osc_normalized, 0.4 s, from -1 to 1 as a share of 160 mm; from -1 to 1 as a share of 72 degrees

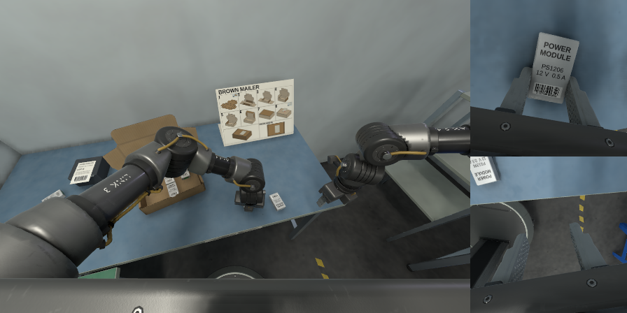R 390 -324 166, 4 -1 -100, 38 -92 2, 51. L 439 -59 17, 22 -3 -97, -15 -99 0, 41. Base. Head 0 52. Camera 125 0 753, 62 0 -79, 0 -100 0

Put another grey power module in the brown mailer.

[0.047, 0.135, -0.057, 0.014, -0.021, 0.000, -0.28, -0.026, 0.009, 0.134, 0.000, 0.000, 0.000, 0.43, 0.000, 0.000, 0.000, 0.000, 0.000]
